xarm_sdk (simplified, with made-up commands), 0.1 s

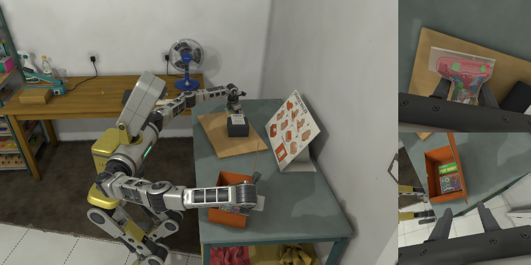R 589 -195 255, -1 55 -84, 100 1 0, 49. L 392 723 31, 16 12 -98, 59 -80 0, 43. Base. Camera 633 -968 1131, -22 78 -59, 96 28 0
right.set_servo_cartesian([589.5, -195.0, 254.6, -179.8, -33.3, 90.7])
right.set_gripper_position(377)
left.set_servo_cartesian([392.1, 723.2, 30.5, -179.8, -11.9, 36.5])
left.set_gripper_position(331)
base.move(0.0, 0.0, 0.0)

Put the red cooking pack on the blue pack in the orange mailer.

left.set_servo_cartesian([391.2, 723.7, 35.1, -179.8, -11.9, 36.4])
left.set_gripper_position(308)
